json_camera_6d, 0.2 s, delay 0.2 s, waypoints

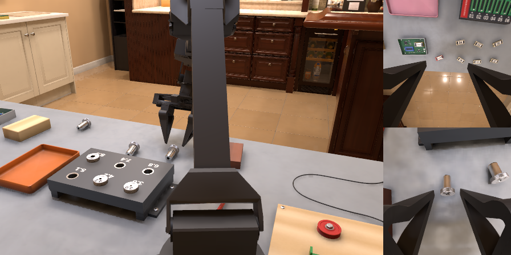R -37 30 756, -21 96 -16, -94 -15 32, 41. L -742 -259 883, 1 91 41, -94 -14 33, 66. Camera 370, 1 -91 -41
{"right": {"position": [-0.037, 0.030, 0.756], "rotation": [-0.285, -0.218, -0.934, -0.936, -0.149, 0.320], "gripper": 0.041}, "left": {"position": [-0.742, -0.259, 0.883], "rotation": [-0.353, 0.389, -0.851, -0.936, -0.137, 0.325], "gripper": 0.066}}

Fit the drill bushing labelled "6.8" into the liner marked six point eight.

{"right": {"position": [-0.038, 0.045, 0.759], "rotation": [-0.285, -0.210, -0.935, -0.936, -0.150, 0.319], "gripper": 0.041}, "left": {"position": [-0.742, -0.259, 0.883], "rotation": [-0.353, 0.387, -0.852, -0.936, -0.136, 0.325], "gripper": 0.066}}
